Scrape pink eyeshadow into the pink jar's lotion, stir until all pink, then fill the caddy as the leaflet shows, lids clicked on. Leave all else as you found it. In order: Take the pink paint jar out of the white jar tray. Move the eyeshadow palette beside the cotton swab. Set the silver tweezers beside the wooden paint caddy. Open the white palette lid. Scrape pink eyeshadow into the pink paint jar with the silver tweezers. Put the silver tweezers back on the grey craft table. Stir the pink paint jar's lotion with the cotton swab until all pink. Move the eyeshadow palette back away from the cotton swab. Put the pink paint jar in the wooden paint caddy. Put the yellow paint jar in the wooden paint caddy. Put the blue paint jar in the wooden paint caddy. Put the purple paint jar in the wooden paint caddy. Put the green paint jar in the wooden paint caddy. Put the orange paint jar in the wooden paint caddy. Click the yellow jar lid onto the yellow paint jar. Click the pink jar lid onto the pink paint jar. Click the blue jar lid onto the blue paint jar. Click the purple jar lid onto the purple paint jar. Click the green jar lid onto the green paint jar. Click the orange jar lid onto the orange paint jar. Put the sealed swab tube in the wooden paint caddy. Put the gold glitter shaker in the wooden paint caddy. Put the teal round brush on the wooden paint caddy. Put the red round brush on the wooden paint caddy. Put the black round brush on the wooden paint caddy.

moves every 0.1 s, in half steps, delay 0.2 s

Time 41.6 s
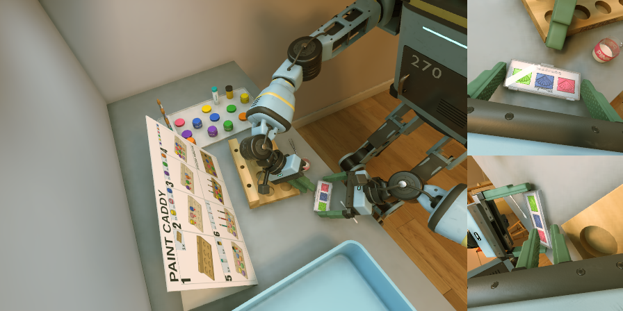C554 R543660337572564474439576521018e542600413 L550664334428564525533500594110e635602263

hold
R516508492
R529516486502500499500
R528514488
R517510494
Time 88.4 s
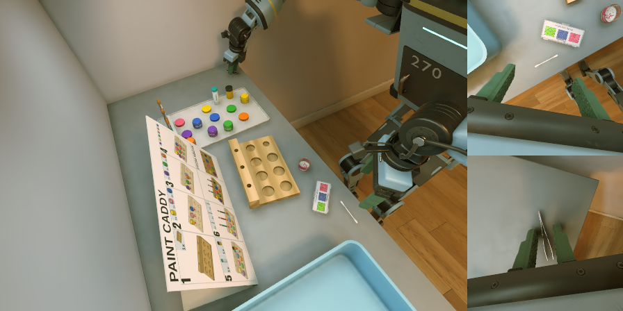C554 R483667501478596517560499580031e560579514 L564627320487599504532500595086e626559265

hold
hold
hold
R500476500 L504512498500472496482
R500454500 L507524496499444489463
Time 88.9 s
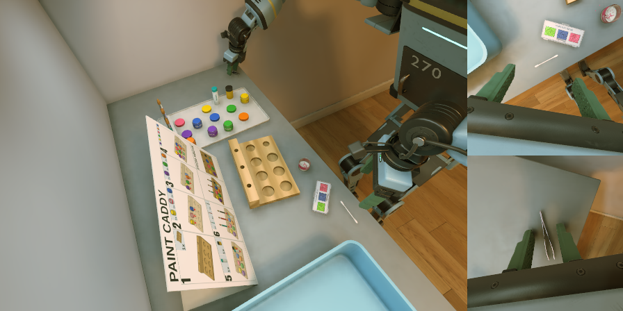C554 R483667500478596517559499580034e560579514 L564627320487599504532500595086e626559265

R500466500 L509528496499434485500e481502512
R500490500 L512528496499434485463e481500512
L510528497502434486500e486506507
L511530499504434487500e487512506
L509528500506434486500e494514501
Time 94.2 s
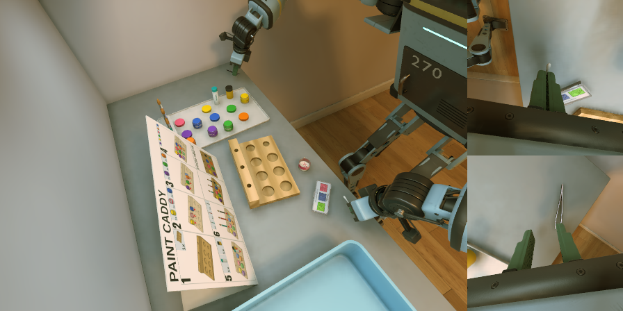C554 R489658486479594526525480595034e560577514 L569660322493596526403499475001e629575262

R537486417528442466500 L499486538464554500500
R537486417526442462500 L495484538464554505500
R537490419521444458500 L493484539466554508500e440460568
R537488419520446454500 L494482541466554513500
R537488419516446452500 L491482540468554516500
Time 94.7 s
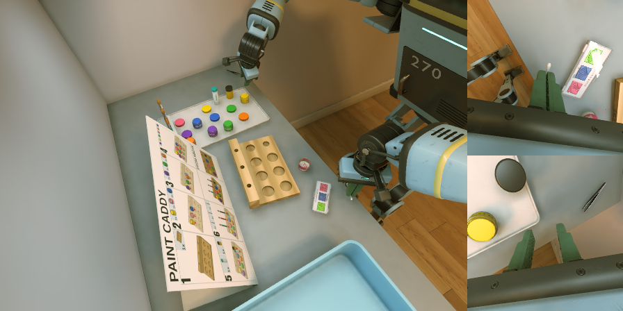C554 R499655464489590541462458582034e547573501 L568656333498600493404500526001e608566277

R539490418512446449500 L490484543471552517500
R539488418507448447500 L488482544472552521500
R539486418504448445500 L488482544474554524500
R538486416498450443500e474498417 L488480547478554527500
R538488416495450440500 L487480549479554530500
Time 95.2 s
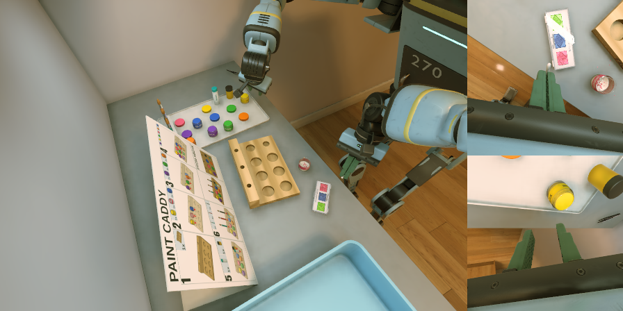C554 R509651442507586551412481544034e535571480 L565651344472592472429500571001e596558296

R538488416489452438500 L485480550482554531500e483480555
R540488415482454437500 L487480554487554531500
R540488415477454440500 L489478555490554534500
R539486413470454441500 L490478552494550532500
R539488413466456441500e500514437 L494488532496530520500
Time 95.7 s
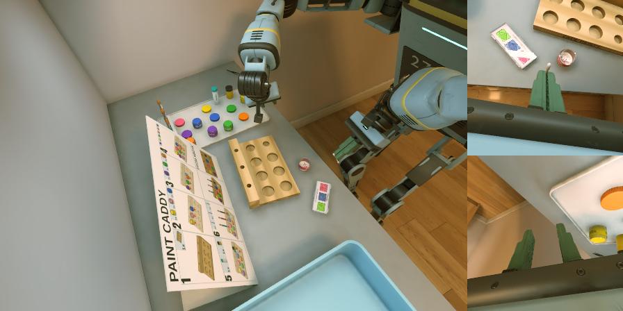C554 R520648419531580551407537498034e530574459 L562645358435574482474500597001e591553311

R539488413460458442500e502510436 L496496511499510507500
R538488411453460445500e504520446 L499500503501502502500
R541490412447460448516e505532453
R539498413442462451500e507540456
R538508411439464454500
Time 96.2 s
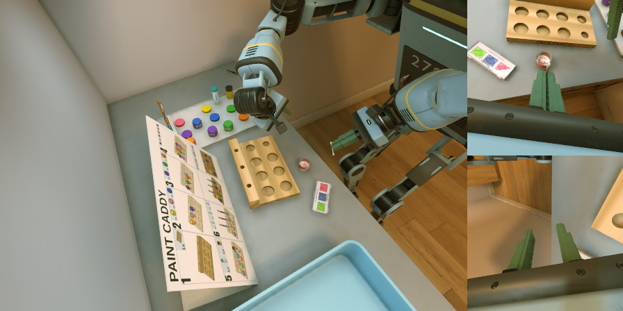C554 R531644394555574539449567446034e530579442 L561643364424564494493500600001e590552315

R537522412433464460500
R536534415428466467500
R532544421424468473500
R529546428427472479500 L500500500
R516530456453484488500
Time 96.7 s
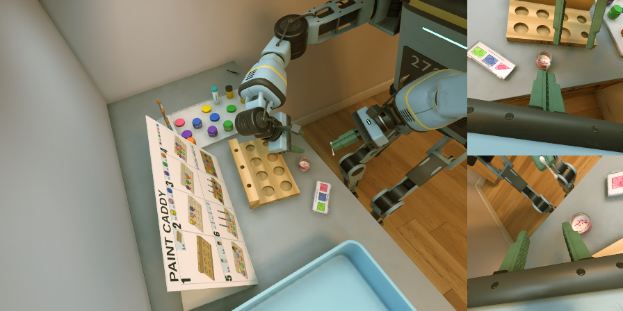C554 R542649370572567517496528404050e534592430 L561643364424564494492500600001e590552315

R506510486
hold
hold
R501524497 L470498497498500514500
R504548496 L439498495498500528500e489534501
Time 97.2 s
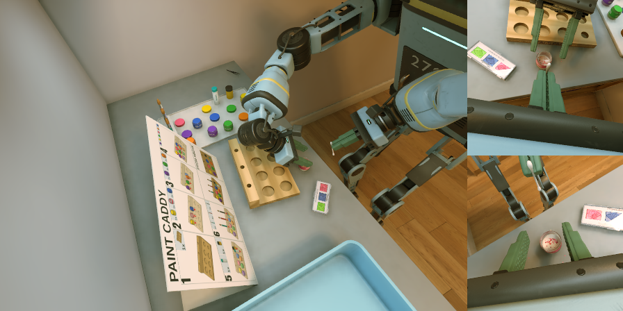C554 R545654363577564506508500400050e537600426 L561643364424564494492500600001e590552315

R505550497e512516487 L431498492497500530500e490550489
R499536498501500502483e508512489 L434496493497500530500e494554483
R500520500e505508493 L448502495498500519500e497550477
L465512497499500507500e502546472
L483530497e502556477
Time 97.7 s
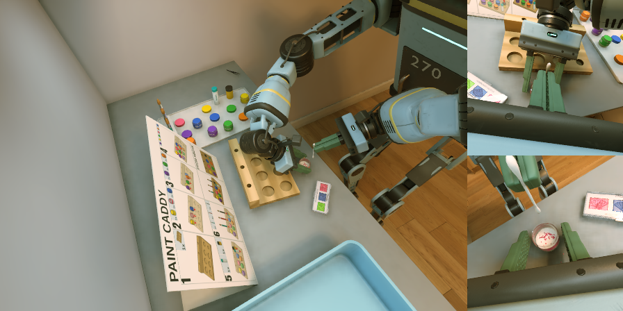C554 R545664362576564506508500400040e539604423 L545643363411545493492500600001e588561313

L496546500e502566481
R498500501500500500496 L500544500e503556483
L500532500e504542489
R500500500 L500522500e504534491
L500514500e504526491
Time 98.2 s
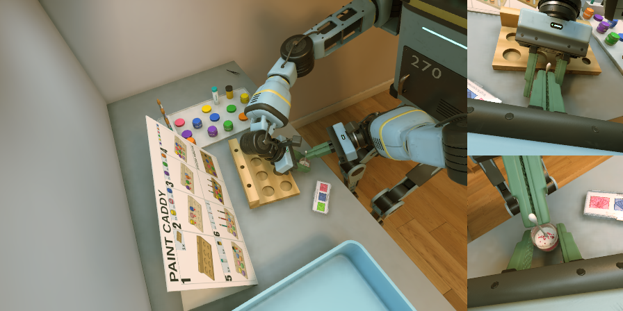C554 R545664362576564506508500400035e539604423 L542651362410544493492500600001e588576307

Le504514494
L502506499
hold
hold
hold
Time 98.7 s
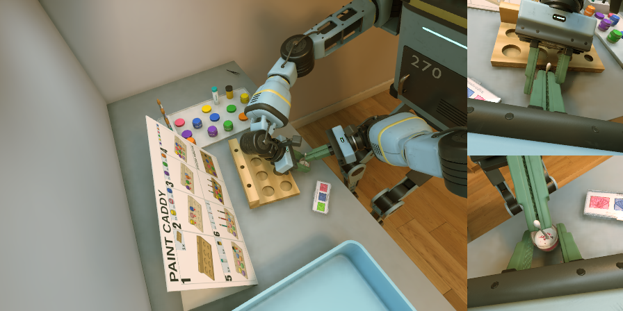C554 R545664362576565506508500400035e539604423 L542654362410543493492500600001e589582306

hold
L500502504
L498498505
L487498497
L481498485e508504480
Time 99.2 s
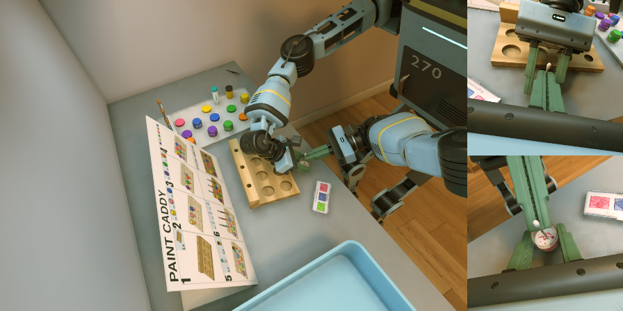C554 R545664362576565506508500400035e539604423 L542653363410543493492500600001e589582306

L506498481e515518468
L533500490e512520476
L527500518
L503500537
L477500521
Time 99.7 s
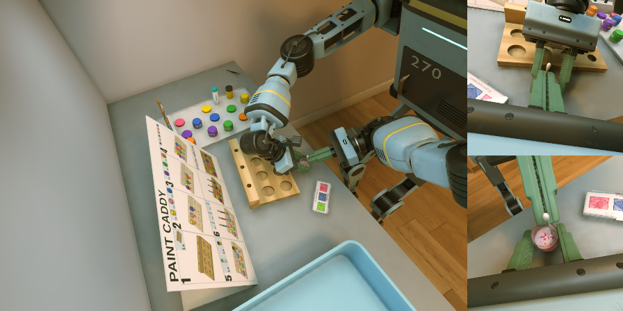C554 R546664362576564506508500400035e539604423 L544653360410544493492500600001e591584301

L464500491
L489500470
L521500470
L531500500
L521500529
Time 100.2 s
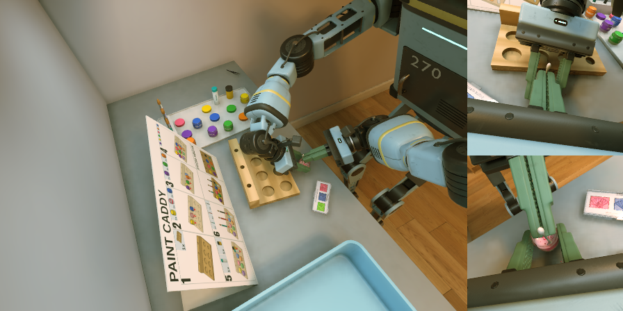C554 R545664362576564506508500400035e539604423 L541653361410544493492500600001e591585302

L493500530
L464500509
L475500481
L502500463e510484475
L527500482
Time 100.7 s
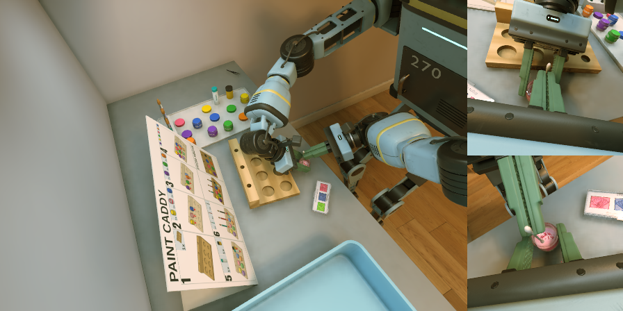C554 R545664362576565506508500400035e539604423 L540653364410544493492500600001e590586304

L534500514
L509502531
L476500528
L468500498
L482498469
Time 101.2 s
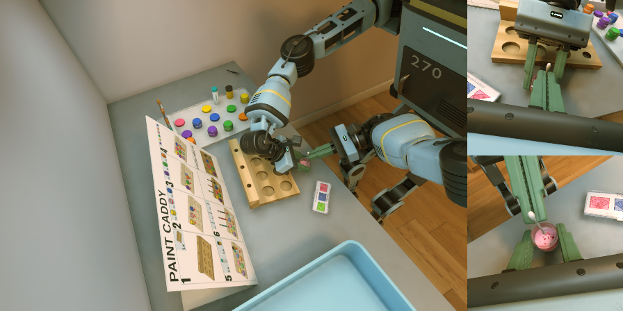C554 R546664362576565506508500400035e539604423 L543653364410544493492500600001e591586303

L512498470
L534500492
L522502522
L496502536
L474500515e491494518
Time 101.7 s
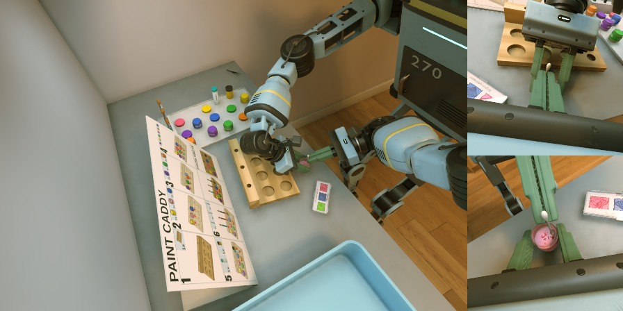C554 R545664362576565506508500400035e539604423 L544653361410544493493500600001e592585300

L468500485
L495500469
L527498473
L530498505
L514500533
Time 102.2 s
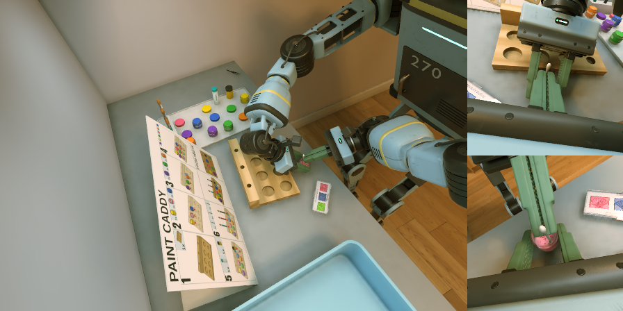C554 R545664362576564506508500400035e539604423 L541653360410544493492500600001e591585302

L485502528
L464500505
L479500477
L509500464
L530500487
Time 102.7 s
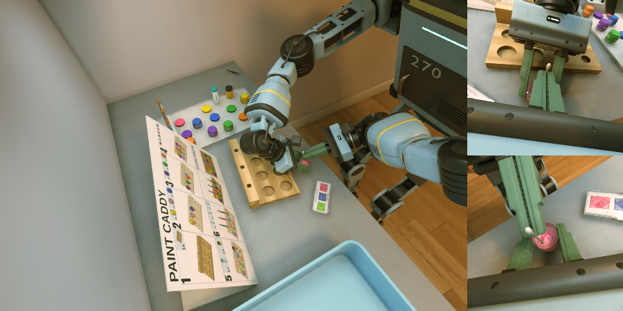C554 R545664362576564506508500400035e539604423 L540653364410544493492500600001e590586304

L530500519
L502500530e488504529
L471500523
L470500493
L487500466
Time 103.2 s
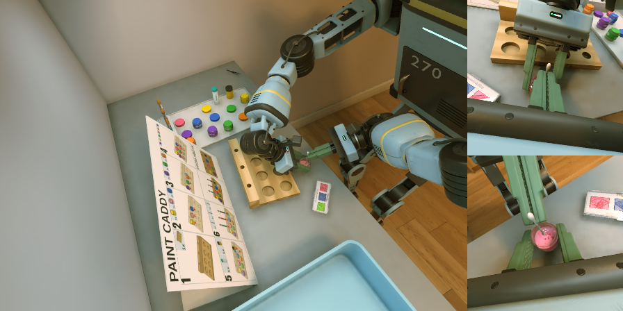C554 R546664362576565506508500400035e539604423 L543653364410544493492500600001e591586303

L518500473
L537500497
L518500518
L491500527
L485500519
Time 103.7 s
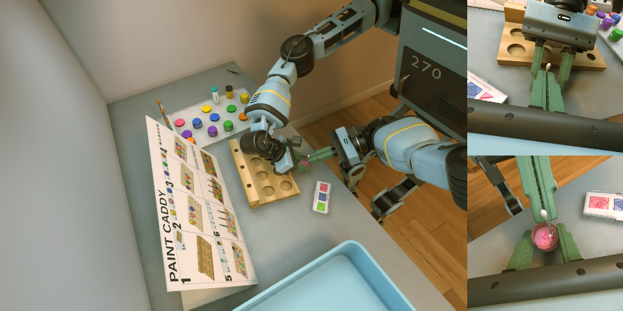C554 R546664362576565506508500400035e539604423 L544653361410544493493500600001e592585300

hold
hold
hold
L488500490
L481500480
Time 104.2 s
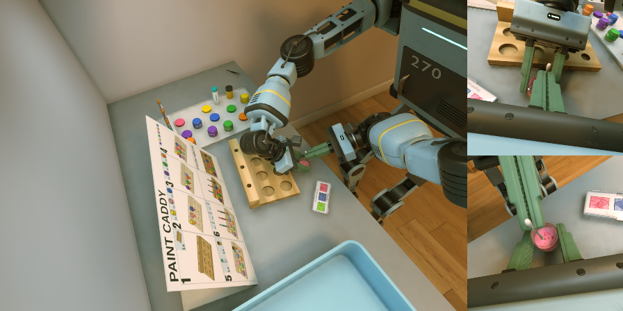C554 R545664362576565506508500400035e539604423 L542653364410544493492500600001e590586303

L502500477
L527500482
L525500510
L508500534e488506533
L479500526
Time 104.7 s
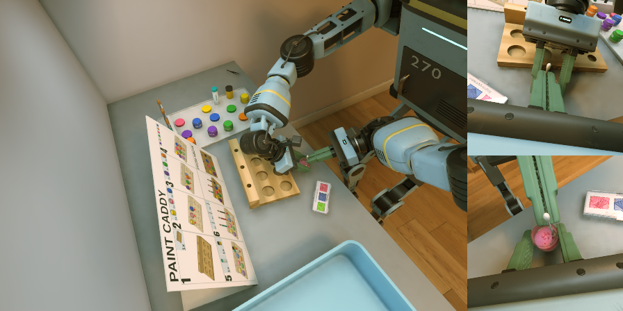C554 R545664362576564506508500400035e539604423 L543653360410544493492500600001e592586300

L463500498
L484500472
L516500465
L530500494
L526500525
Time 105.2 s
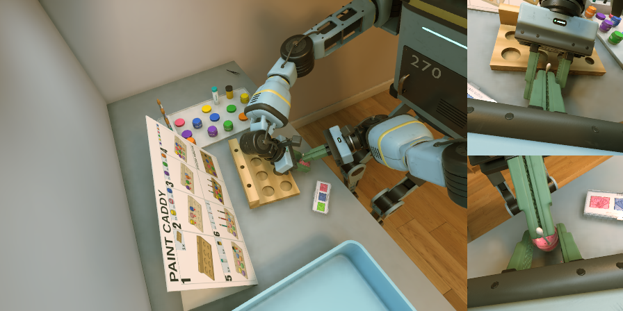C554 R545664362576564506508500400035e539604423 L540653361410544493492500600001e591585302

L496500531
L469500518
L473500487
L495500464
L522500478
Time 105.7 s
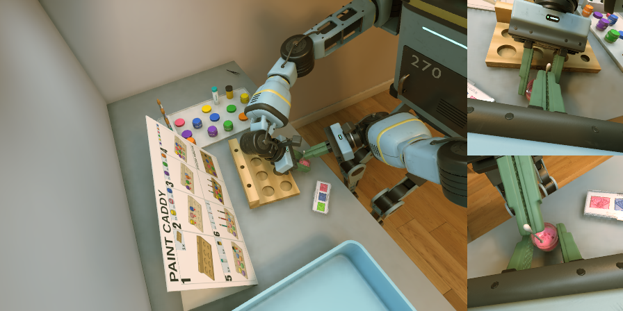C554 R545664362576564506508500400035e539604423 L540653364410544493492500600001e590587304

L535500507e498502505
L513500527
L482500531
L469502505
L476500474
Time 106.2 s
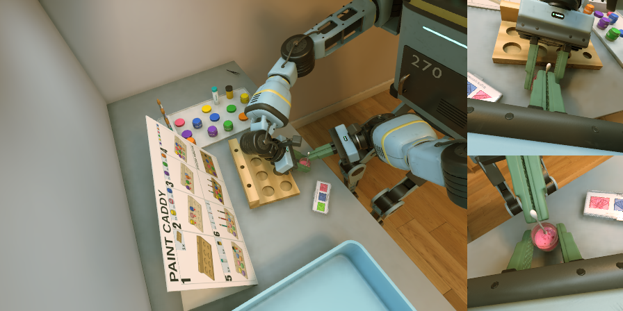C554 R545664362576565506508500400035e539604423 L543653364410544493492500600001e591586302

L506500468
L535498485
L527498518
L501500538
L476502519
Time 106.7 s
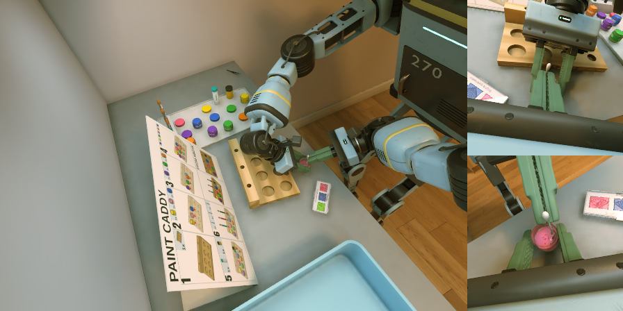C554 R546664362576565506508500400035e539604423 L544653361410544493493500600001e592586300

L466502490
L489500470e506486481
L521498470
L531498500
L521500529
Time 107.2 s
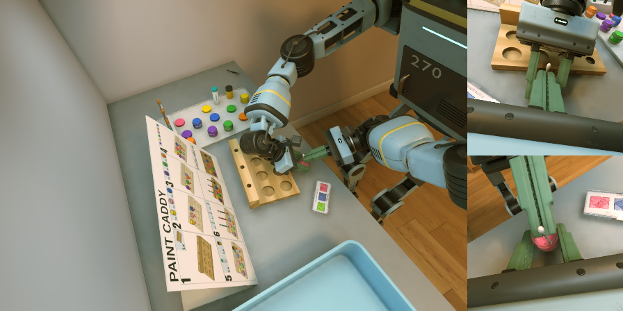C554 R545664362576564506508500400035e539604423 L541653360410544493492500600001e591586302

L490502530
L463500512
L475500481
L502500463
L527500482
